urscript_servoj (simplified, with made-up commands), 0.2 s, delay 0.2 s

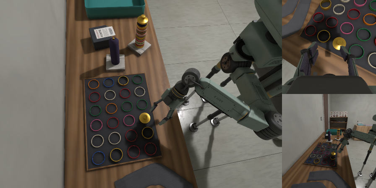R joints -85 101 76 130 109 87 109, 684 186 89, 50 33 -80, 43 -90 -10, 68. Torso joints 559. Base. Camera 881 383 841, -17 -39 -91, -98 20 9
servoj([-1.4770, 1.7588, 1.3228, 2.2714, 1.8999, 1.5233, 1.9100])
rq_move(111)
set_torso([0.559])
set_base([0.000, 0.000, 0.0000])

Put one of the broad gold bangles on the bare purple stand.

servoj([-1.4909, 1.7286, 1.4184, 2.1906, 2.0420, 1.4366, 1.9448])
